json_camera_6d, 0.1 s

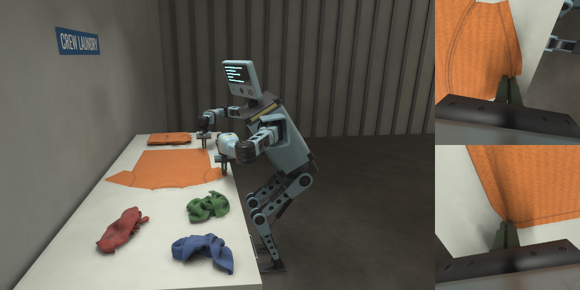R -101 20 2232, 2 96 29, -100 3 -5, 4. L 40 165 1751, 2 96 30, 100 -4 4, 4. Base. Camera 1489, -2 -96 -29
{"right": {"position": [-0.101, 0.020, 2.232], "rotation": [0.061, 0.285, -0.957, -0.998, 0.032, -0.054], "gripper": 0.004}, "left": {"position": [0.040, 0.165, 1.751], "rotation": [-0.053, -0.294, 0.954, 0.998, -0.036, 0.044], "gripper": 0.004}, "base": [0.000, 0.000, 0.000]}

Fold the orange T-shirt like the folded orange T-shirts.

{"right": {"position": [-0.102, 0.023, 2.232], "rotation": [0.061, 0.285, -0.957, -0.998, 0.034, -0.054], "gripper": 0.005}, "left": {"position": [0.039, 0.168, 1.752], "rotation": [-0.052, -0.292, 0.955, 0.999, -0.032, 0.044], "gripper": 0.006}, "base": [0.000, 0.000, 0.000]}
